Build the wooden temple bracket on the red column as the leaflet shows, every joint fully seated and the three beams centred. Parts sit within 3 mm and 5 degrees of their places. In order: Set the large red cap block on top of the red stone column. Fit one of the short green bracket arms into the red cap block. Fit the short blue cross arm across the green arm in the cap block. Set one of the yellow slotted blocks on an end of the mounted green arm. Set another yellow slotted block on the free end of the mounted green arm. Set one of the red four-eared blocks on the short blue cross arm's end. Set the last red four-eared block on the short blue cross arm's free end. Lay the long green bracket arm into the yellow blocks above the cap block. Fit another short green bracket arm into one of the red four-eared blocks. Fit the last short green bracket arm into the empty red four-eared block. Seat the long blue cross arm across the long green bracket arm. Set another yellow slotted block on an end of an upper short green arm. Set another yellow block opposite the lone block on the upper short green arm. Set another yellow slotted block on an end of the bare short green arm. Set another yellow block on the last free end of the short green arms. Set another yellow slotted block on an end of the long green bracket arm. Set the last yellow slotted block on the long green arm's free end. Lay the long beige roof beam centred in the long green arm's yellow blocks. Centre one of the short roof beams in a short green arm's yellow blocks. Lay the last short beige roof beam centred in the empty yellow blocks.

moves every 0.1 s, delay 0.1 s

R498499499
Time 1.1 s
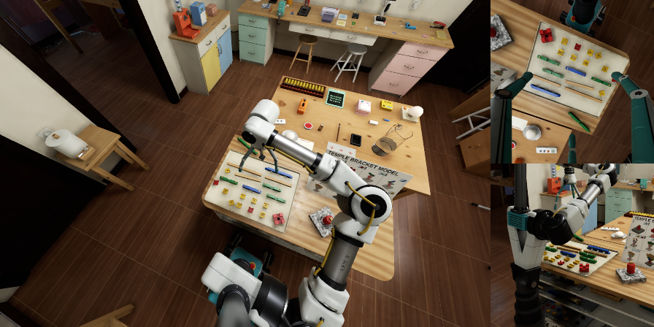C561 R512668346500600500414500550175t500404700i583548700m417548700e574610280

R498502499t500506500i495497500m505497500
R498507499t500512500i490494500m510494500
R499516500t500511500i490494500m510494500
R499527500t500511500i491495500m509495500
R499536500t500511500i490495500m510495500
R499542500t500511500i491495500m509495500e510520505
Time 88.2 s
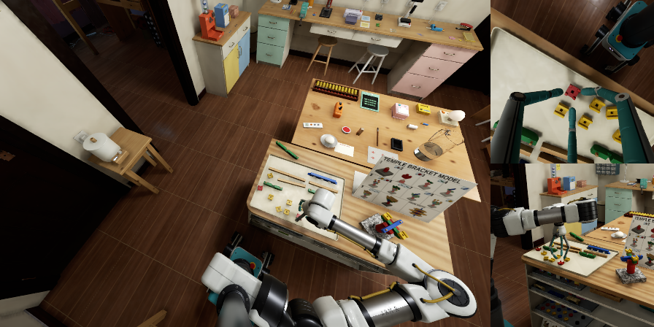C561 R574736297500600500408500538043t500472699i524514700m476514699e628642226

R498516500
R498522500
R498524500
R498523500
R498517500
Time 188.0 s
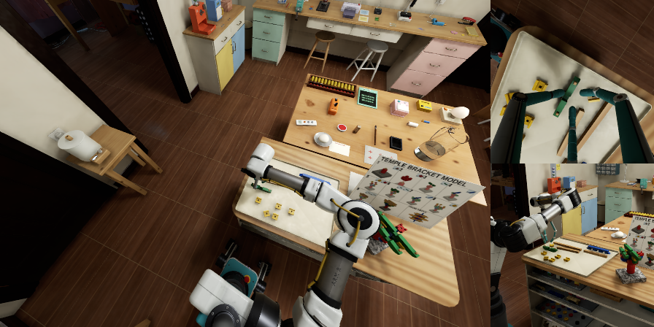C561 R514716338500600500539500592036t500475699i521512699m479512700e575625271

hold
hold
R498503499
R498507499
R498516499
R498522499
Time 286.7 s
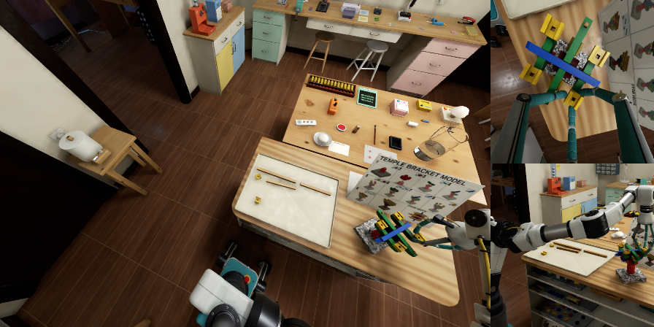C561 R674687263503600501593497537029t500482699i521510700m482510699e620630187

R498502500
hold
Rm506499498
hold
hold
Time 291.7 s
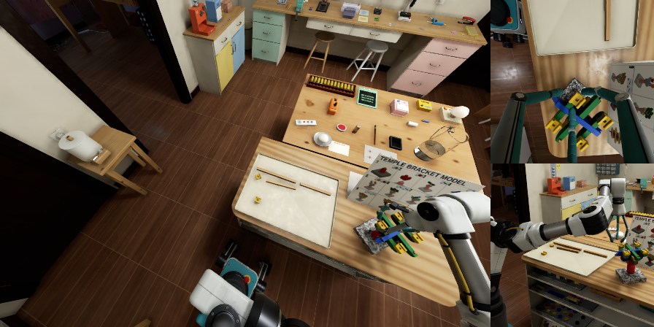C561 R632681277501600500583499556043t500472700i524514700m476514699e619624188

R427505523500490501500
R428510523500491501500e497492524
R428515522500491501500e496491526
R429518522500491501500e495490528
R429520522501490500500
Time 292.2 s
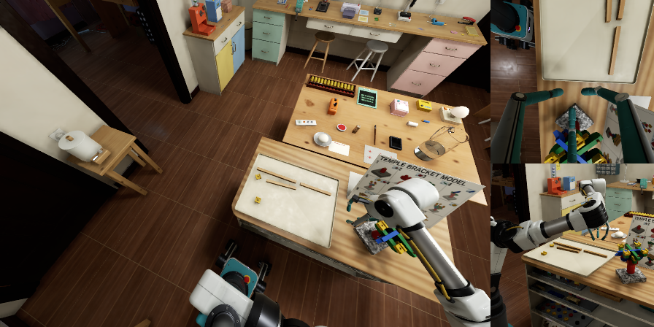C561 R605684286501600500575500566043t500472700i524514700m476514699e617619197

R429522522501490500500
R430523522501490501500
R430523522500491501500e490495543
R430522522500491501500e486493547
R429522522500491500500e483493550
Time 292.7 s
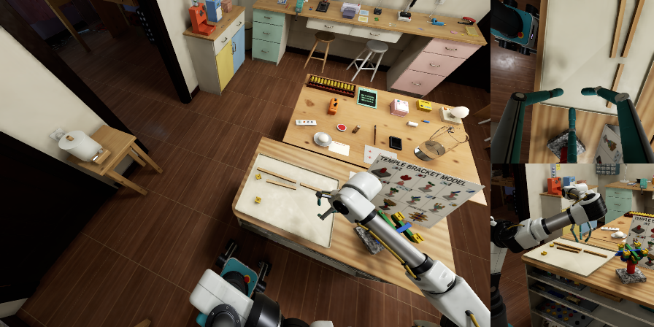C561 R579693295501600500566500575043t500472700i524514700m476514699e614616213

R429522522500491500500e481495551
R430523522500490501500e479499553
R430523523501490501500e476501554
R430522523501490501500e473502554
R430522522501491501500e469503555
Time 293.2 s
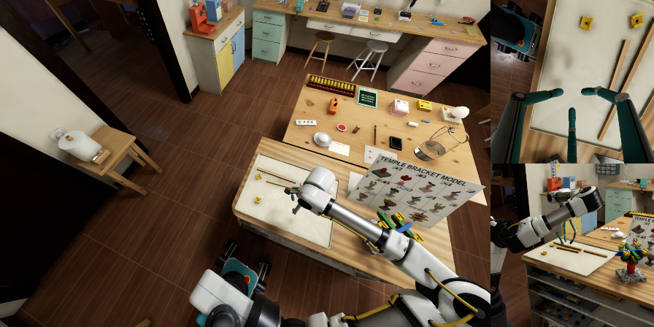C561 R553702304501600500556500583043t500472700i524514700m476514699e605614234

R429522522500491501500
R430522522500491500500
R431523522500491500500
R436524520501491500500e463513547
R444524517501492501500e466514540
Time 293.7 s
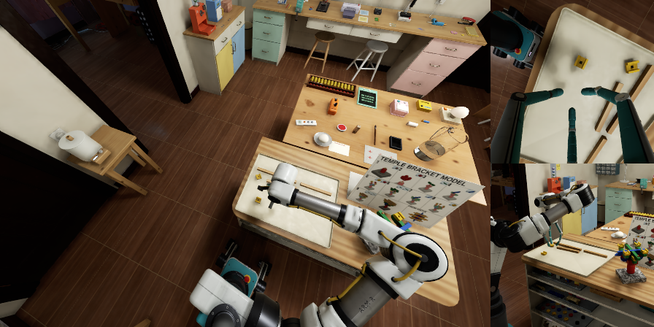C561 R530710312501600499546500589043t500472700i524514700m476514699e594616252

R459520512e475511528
R474516507
R487510504
R494505501501499500500
hold
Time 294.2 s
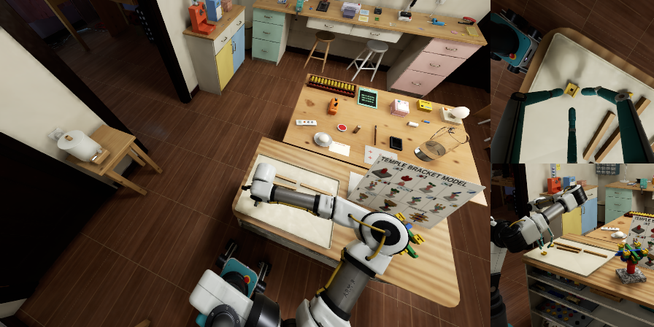C561 R515717316500600500540500592043t500472700i524514700m476514699e584619262

hold
hold
hold
hold
R500499500
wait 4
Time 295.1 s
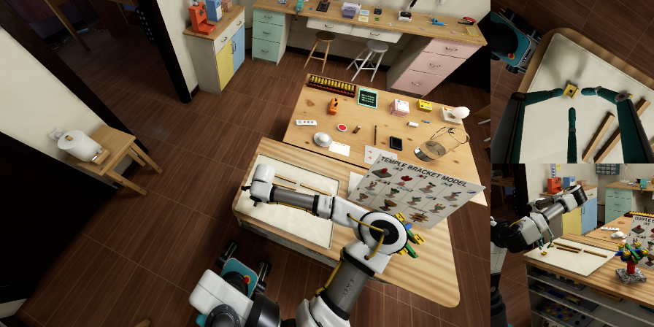C561 R515718317500600500540499592043t500472700i524514700m476514699e584619262

R499503499
R499508499
R499516498
R498522498
R498525498
R498524499
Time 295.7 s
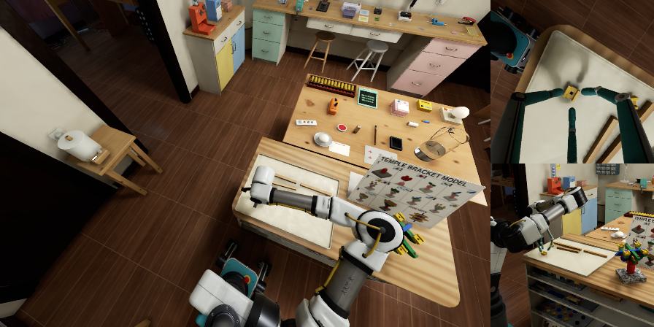C561 R514724316500600500540500592043t500472700i524514700m476514699e584622264

R499518499
R499512500
hold
hold
hold
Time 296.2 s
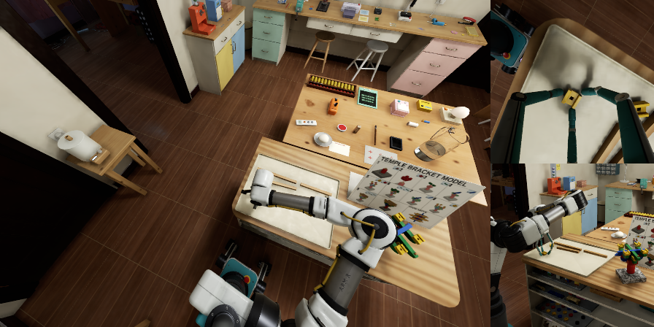C561 R514729316500600500540500592043t500472700i524514700m476514699e584625265

Rt500503500i497499500m502499500
Rt500509500i492496500m507496500
Rt500503499i497498499m503499499
Rt500506498i493496498m508496498
Ri493496498
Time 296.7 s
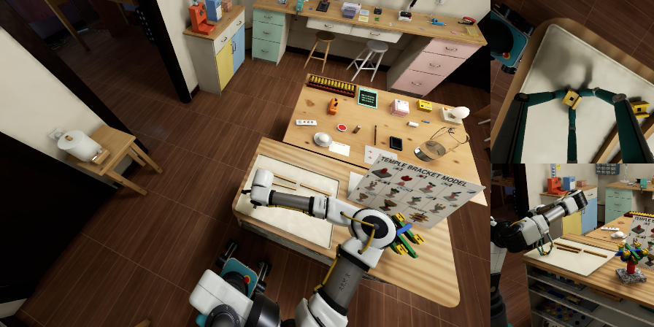C561 R514729316500600500540499592034t500478699i520512699m479512699e584625265

hold
Ri492497498m507498498
Rt500501500i492498498
hold
Ri492499498
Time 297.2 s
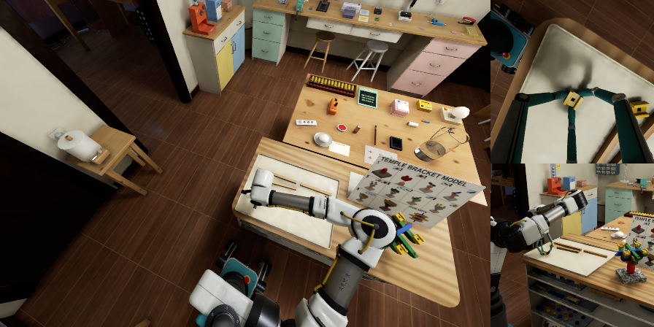C561 R514729316500600500540499592029t500481698i520510699m481510699e584625265

hold
Rm508499499
R499496499
R499492499m508499498
R498481499i492499498e499489496
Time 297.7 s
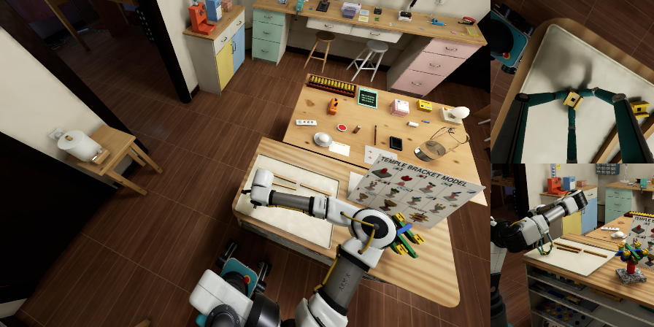C561 R515728316500600500540499592029t500481698i519510699m481510699e584625265

R498472499m508499498
R498469500
R499472500t500500501m508500498
R499482500499500500500
Rt500502499i494497498m506497498
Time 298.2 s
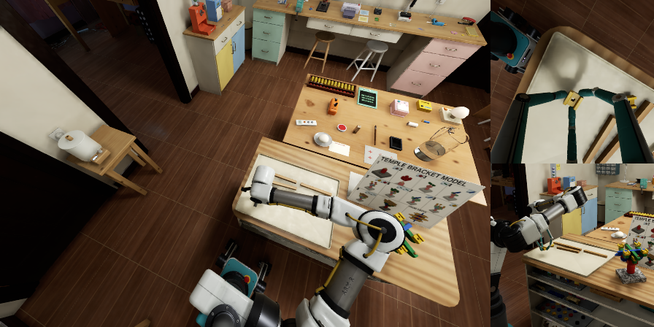C561 R515719317500600501540499592029t500481699i519510699m481511699e584620263

hold
hold
Rm506499499
Ri493499499
R500498499t500501500
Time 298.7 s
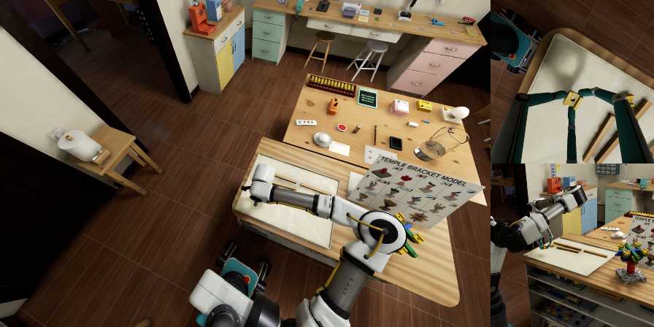C561 R515718316500600500540500592029t500481698i519509699m480510699e584620263

R506496498500501500500m507498498
R514493497500502500500i494498498
R529488494500505500500
R544483491501507500500e530491468
R557479488501510500500
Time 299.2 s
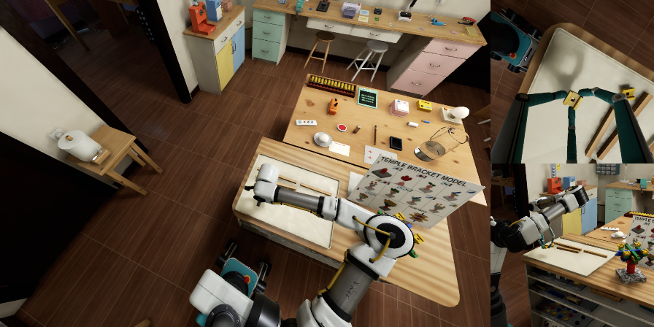C561 R520716315500600500542500591029t500481698i520510699m481510699e587619260

R565476486501511499500m507499498
R568476485500511499500
R569475485500511499500i493498498
R569475485500512500500e533497448
R569475485500512500500
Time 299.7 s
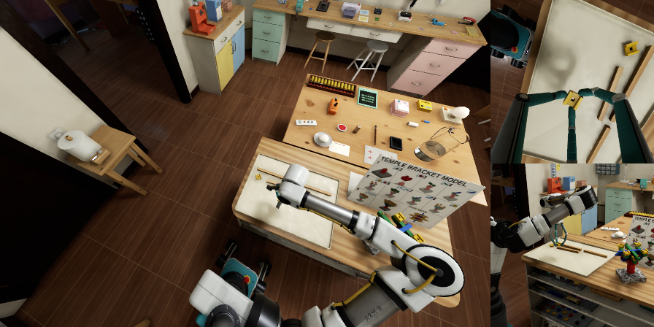C561 R545707310500600501554499584029t500481698i520510699m481510699e601616243

R570475485500512499500
R569476485500511499500
R570475486500511499500e520504456
R570475486500512499500e517503457
R570474485500512499500e514503460
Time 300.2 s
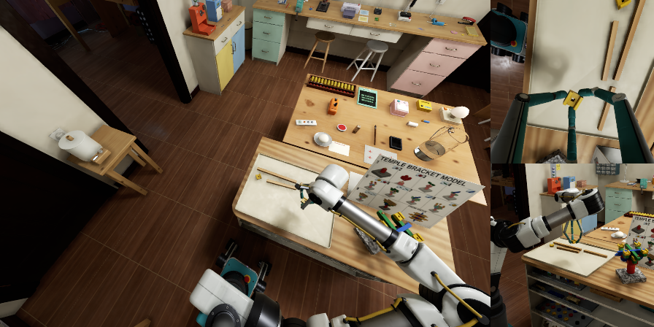C561 R572699305500600501567499575029t500481698i520510699m481510699e611616224

R569475485500512499500e512504463
R569475485500511499500e511507468
R569475485500511499500e509506470
R570474485500512499500i493499498e507505474
R570475485500512499500e505503478
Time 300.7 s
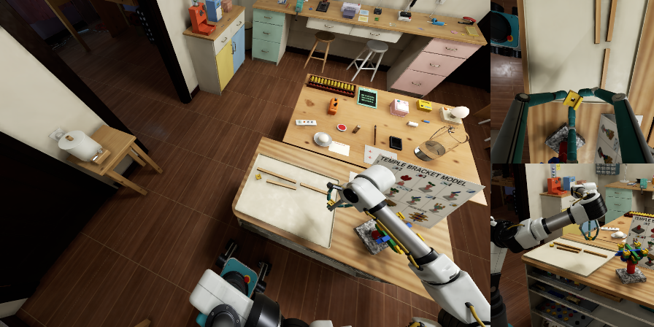C561 R601688299501600502578498562029t500481698i520510699m481510699e616618207

R570475485500512499500
R569477486500511499500
R570480485500512499500
R570485485500512499500
R570491485500512499500e502505497
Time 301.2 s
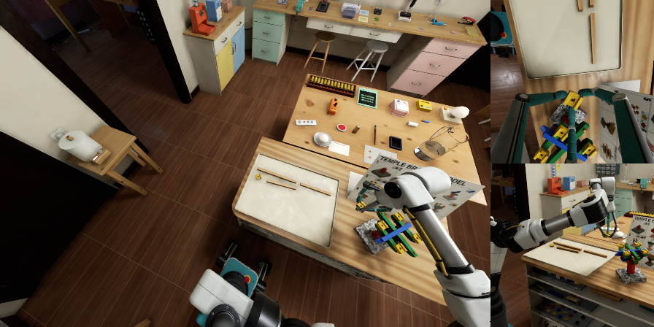C561 R626681295501600502586498550029t500481698i520510699m481510699e617619202

R567496486500511499500
R556504488500509499500
R542511491500507498500i492499498
R526514494
R512513496
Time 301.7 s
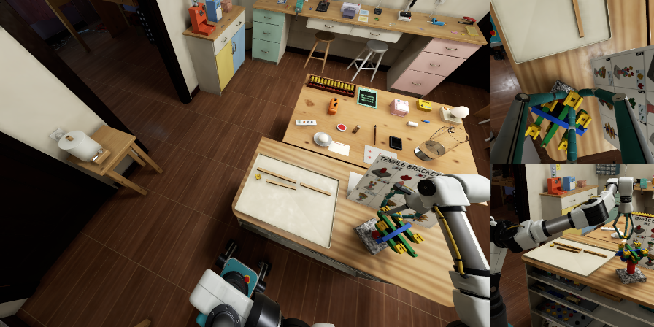C561 R648682290502600501592498539029t500481698i519510699m481510699e617621201

R504508498
R500504499i493498498
Rm508499498
R498500500
hold
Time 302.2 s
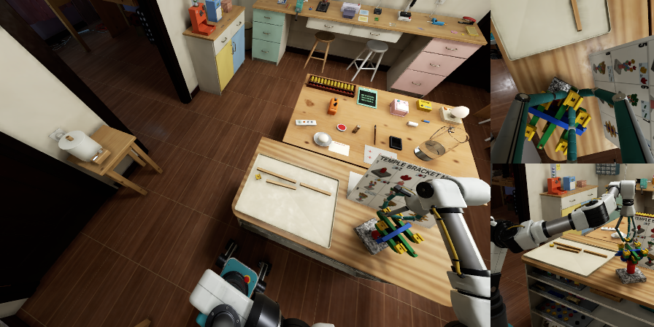C561 R651685289503600501592497538029t500481698i519510699m481511699e618623201

hold
hold
hold
R498498499
R497498499i492499498
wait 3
R498499500500501500500
R498501500t500500501
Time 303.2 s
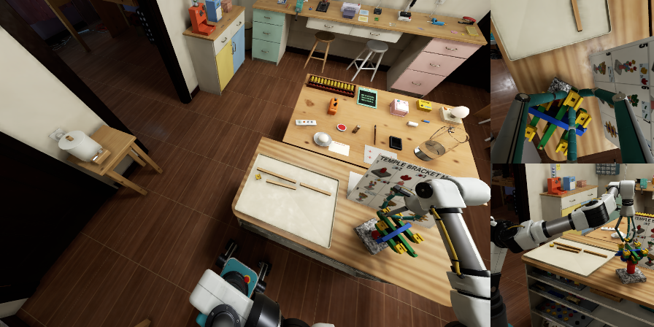C561 R650685289503600501592497538029t500481698i519510699m481511699e618623201

hold
R498500500500501500500t500501500
R498500499t500502499i494498499m506497499
R498501499
R498502499
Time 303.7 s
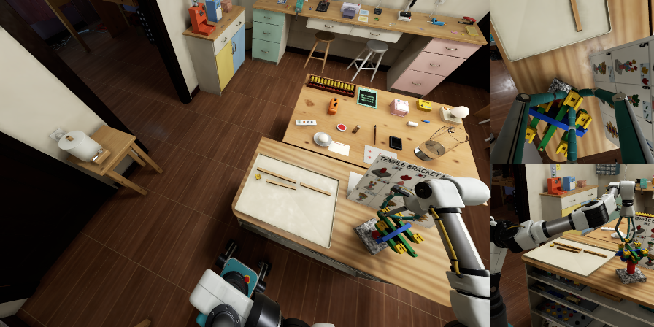C561 R650686289503600501593497537029t500482699i520510699m480510699e618623201

R498503500t500501499m507498498
R498503500i493498498
hold
Rm507499498
R499500499
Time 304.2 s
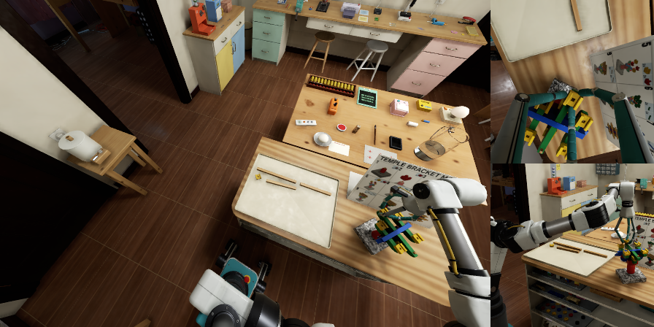C561 R650687289503600501593497537029t500481698i519510699m480510699e619624201

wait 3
R498498500
hold
R498499500
R498500500
R498501500501500499500
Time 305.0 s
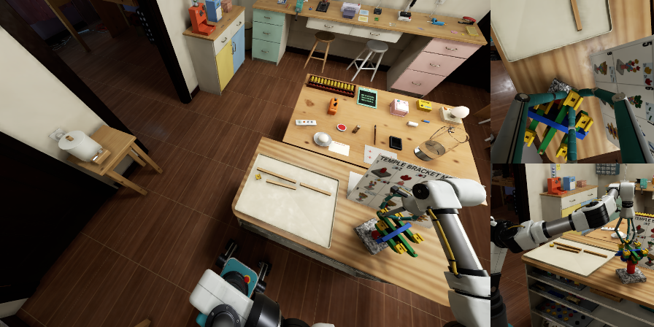C561 R650688289503600501593497537029t500481698i519510699m480510699e619624201

R498502499
R499501499500499499500t500500501
Rt500500501i495498498m506499498
Rt500501500i498500500m502500500
R498498499500499499500t500500499i500501500m499500500
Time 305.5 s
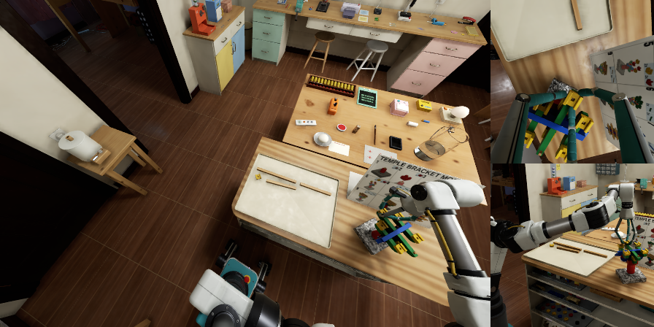C561 R650689289503600502593496537029t500481699i520509699m481510699e619625200

R498498499t500499499i501501500m499501500
Rt500498500i501501500m498501500
Rt500497500i502501500m498502500
Rt500496500i503502500m497502500
Rt500495500
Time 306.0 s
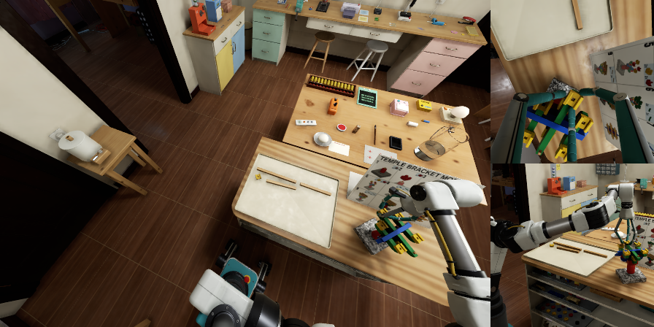C561 R650688289504600502592496538037t500477698i523512699m477512699e619625200

Rt500496501i501502500m499501500
Rt500497501
Ri500501500
R499497500
R499493500500500501500m500501500
R498485500
R498478500499500502500e496491509
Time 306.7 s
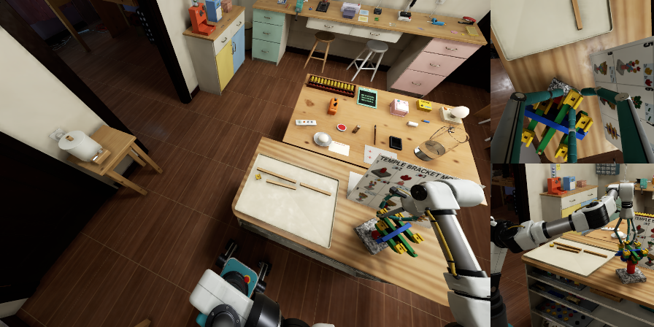C561 R650688289504600502592496538042t500473699i524514699m476514699e619624200

R498475500499500503500
R499477499498500503500t500499500
R499485499
hold
hold
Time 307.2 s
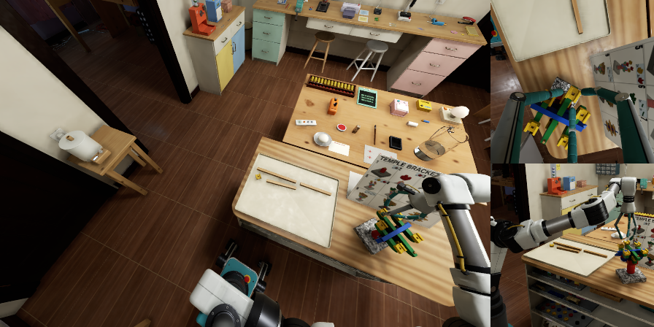C561 R650681289500600500593500538043t500472699i524514699m476514699e617621203

R498497500
hold
hold
R494499501500497500500
R489499503500494500500
R480499508500488500500
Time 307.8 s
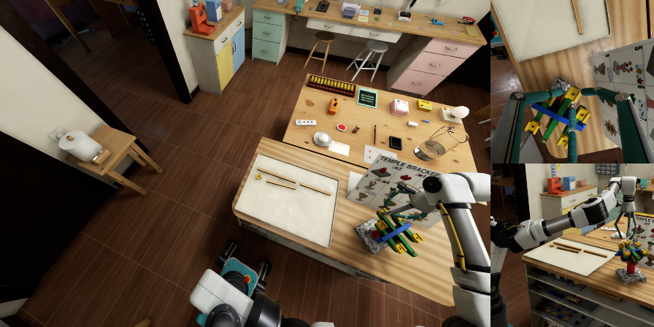C561 R649680290500600500592500540043t500472699i524514699m476514699e617621204

R471499512500483500500
R464499516500478500500e498499508
R459500518500475500500e497497509
R457500519500474500500
R456500519500473500500
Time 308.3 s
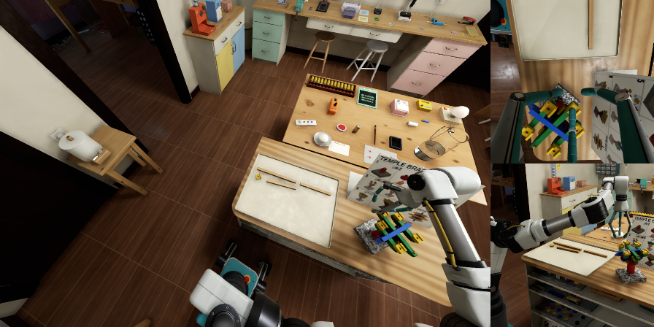C561 R637681296500600500577500563043t500472699i524514699m476514699e616620206

R456502519500473500500
R457505519500473500500
R456508519500473500500e497501516
R457509519500473501500e496500516
R456510519500473501500
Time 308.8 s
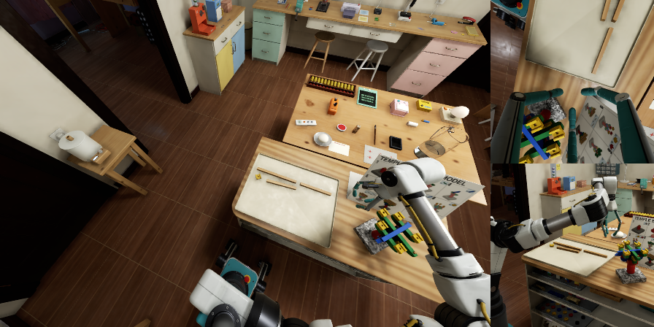C561 R621683303501600500550500586043t500472699i524514699m476514699e615619211

R457511519500473500500
R457511520500474500500
R456512519500474500500
R456511519500474500500
R456512519500473501500e493502523
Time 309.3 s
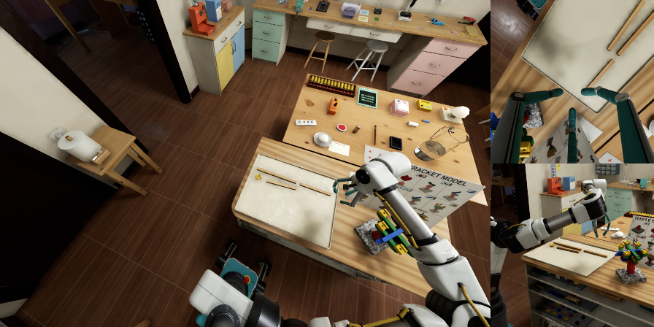C561 R605687310501600500517500598043t500472699i524514699m476514699e613619219

R457512519501473501500
R457511519501473501500
R457512519500473500500
R457512519500473500500
R456512520500473500500
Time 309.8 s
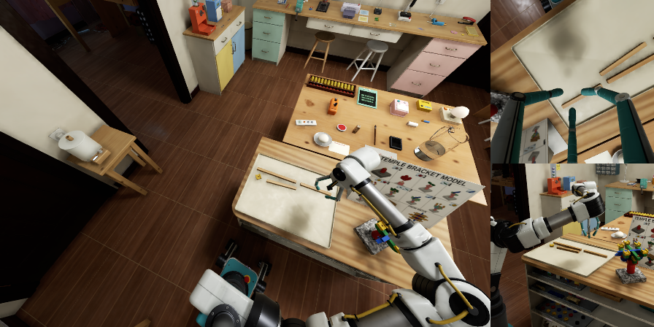C561 R589693318500600500482500598043t500472699i524514699m476514699e610621229

R456511519500473500500e488505528
R456511519500473500500e487505528
R457511519500473500500e486505528
R456512519500473500500e485508530
R457512519500473500500e485508528
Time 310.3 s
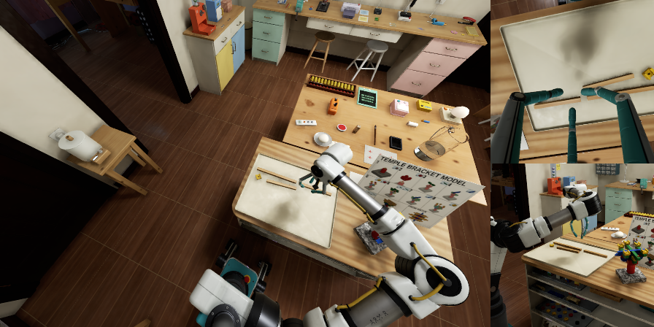C561 R573697326501600500448501585043t500472699i524514699m476514699e605622240

R457512519500473500500e484510529
R457512519500474501500e482510530
R456511519501474501500e481509529
R456511519501474501500
R456512519501473500500
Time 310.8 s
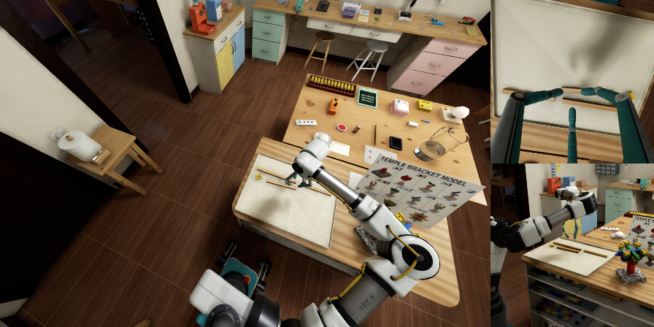C561 R557702333500600500422500562043t500472699i524514699m476514699e599625251

R457512519500473500500
R457512519500473500500
R457512519500473500500e474511529
R457511519500473500500e473510527
R457512519500473500500
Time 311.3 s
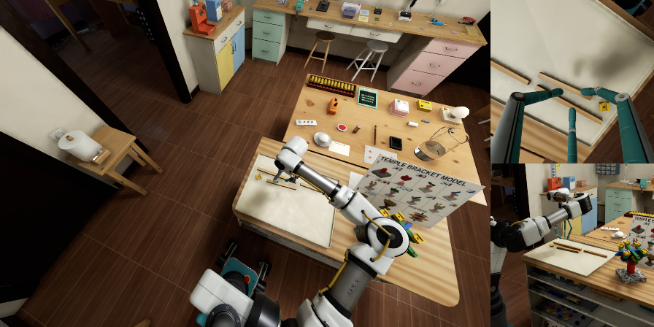C561 R543707340500600500406500534043t500472699i524514699m476514699e591628260

R457511519501473500500
R456512519501473500500
R456512518501473500500
R457512519500474500500e466513524
R460513517500476500500
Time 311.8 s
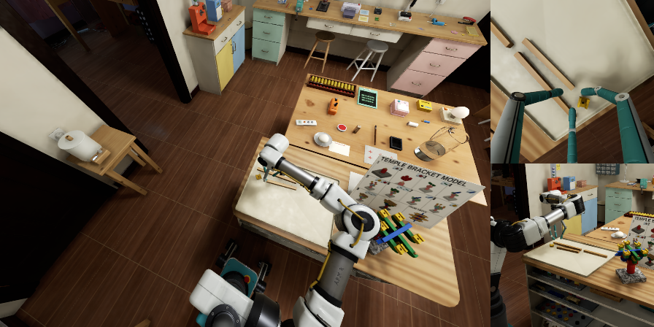C561 R526712348500600500400500495043t500472699i524514699m476514699e578634272

R465515515500479500500
R475515511501484500500
R484513507501490500500
R492508503
hold
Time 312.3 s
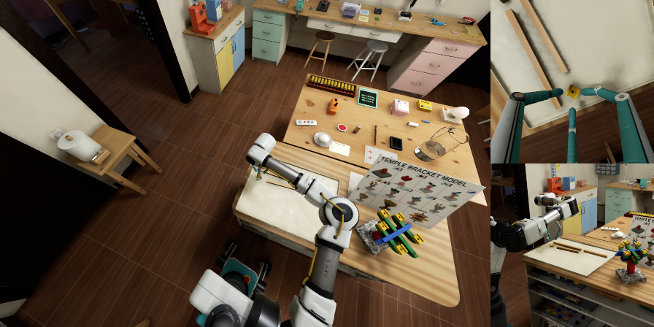C561 R517717352500600500403500475043t500472699i524514699m476514699e570637277

hold
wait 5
R499500499
hold
hold
hold
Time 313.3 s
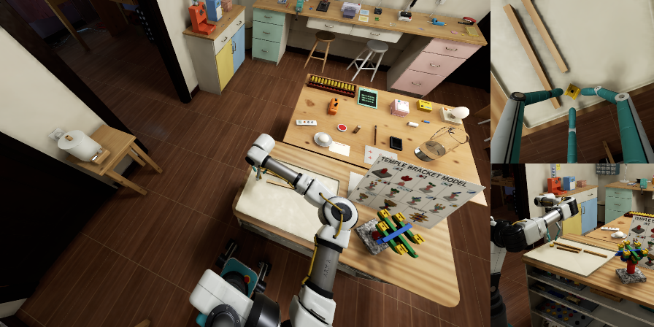C561 R517718352500600500403500475043t500472699i524514699m476514699e570638277

R499499500
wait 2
R499502499
R499507499
R499515499
R499522499
R499524499e498513503
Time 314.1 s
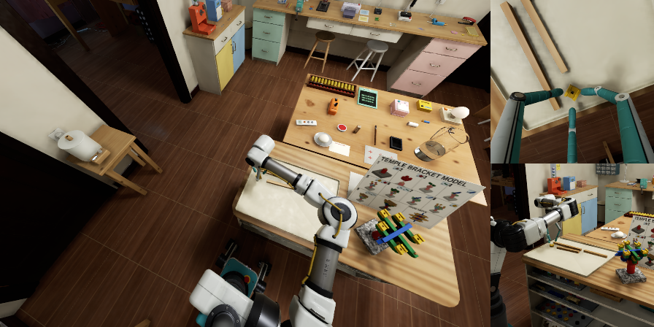C561 R517721352500600500403500475043t500472699i524514699m476514699e570639278

R499523499e498512503
R498517500
R498512500
hold
hold
